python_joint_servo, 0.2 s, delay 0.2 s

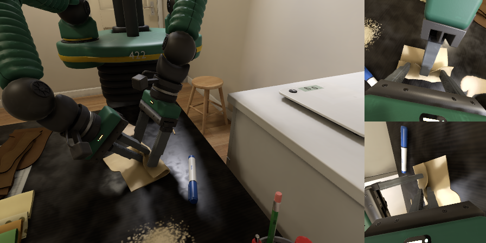R joints 16 71 28 71 15 58 -31, 544 -35 26, -21 64 -74, 23 -70 -67, 13. L joints 2 53 23 97 10 20 -71, 539 -26 29, 13 -40 -91, -95 -32 1, 89. Torso joints 588. Base. Camera 970 -34 362, -83 21 -51, 25 97 -1
right.servo_j([0.287, 1.234, 0.486, 1.233, 0.265, 1.019, -0.537])
right.gripper.move(0.013)
left.servo_j([0.043, 0.924, 0.406, 1.698, 0.182, 0.351, -1.237])
left.gripper.move(0.089)
torso.move(0.588)
base.move(0.000, 0.000, 0.000)

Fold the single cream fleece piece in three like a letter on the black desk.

right.servo_j([0.304, 1.169, 0.482, 1.262, 0.253, 1.032, -0.534])
left.servo_j([0.044, 0.930, 0.407, 1.699, 0.182, 0.345, -1.239])
